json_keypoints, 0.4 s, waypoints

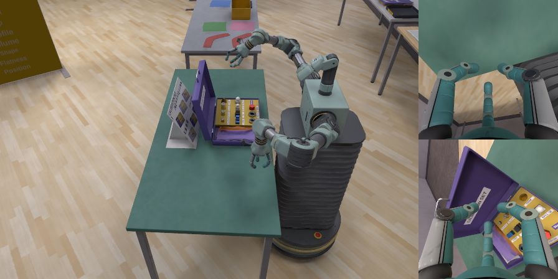R 518 -467 369, 71 1 -70, -70 0 -71, 40, tips 0 -28 147, 24 14 147, -24 14 147. L 357 263 181, 0 1 -100, 17 -99 -1, 40, tips 0 28 147, 24 -14 146, -24 -14 147. Base. Camera 489 1422 1354, 8 -75 -66, -100 -7 -4
{"right": {"points": [432.5, -467.8, 453.2, 538.7, -467.2, 389.8, 496.5, -466.9, 347.4], "thumb": [0.0, -28.0, 146.8], "index": [24.0, 13.9, 146.6], "middle": [-24.2, 14.2, 146.5]}, "left": {"points": [356.8, 261.9, 301.4, 362.4, 233.2, 181.2, 352.3, 292.3, 181.6], "thumb": [0.0, 28.2, 146.8], "index": [23.9, -13.9, 146.4], "middle": [-24.3, -14.2, 146.8]}, "base": [0.0, 0.0, 0.000]}

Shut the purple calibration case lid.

{"right": {"points": [432.2, -462.9, 455.0, 538.4, -462.7, 391.7, 496.2, -462.5, 349.2], "thumb": [0.0, -28.7, 146.7], "index": [24.0, 14.1, 146.5], "middle": [-24.4, 14.2, 146.5]}, "left": {"points": [356.5, 266.4, 300.6, 362.2, 237.0, 180.6, 352.1, 296.0, 180.6], "thumb": [0.0, 27.9, 146.7], "index": [23.8, -13.9, 146.5], "middle": [-24.2, -14.2, 146.9]}, "base": [-21.9, 104.0, 0.003]}
